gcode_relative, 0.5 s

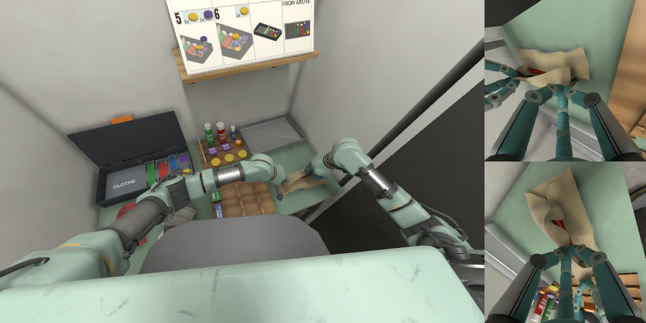R 459 -342 892, 30 8 -95, -65 74 -14, 0, tips 0 -4 148, 10 7 148, -5 5 148. L 445 -217 871, 23 -52 -82, -49 66 -56, 0, tips 0 3 148, 7 -5 147, -5 -8 147. Base. Head -5 55. Camera 98 -9 1531, 57 -5 -82, -9 -100 0

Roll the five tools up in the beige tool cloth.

T1 G91 G1 X5.1 Y-1.2 Z-6.3 A-2.0 B-2.4 C-6.4 S4.1
T1 M100 (thumb) 0.0 -40.7 14.5
T1 M100 (index) 35.6 21.4 20.3
T1 M100 (middle) -39.3 23.0 21.0
T2 G91 G1 X0.0 Y0.0 Z0.0 A0.0 B0.0 C0.0 S29.2
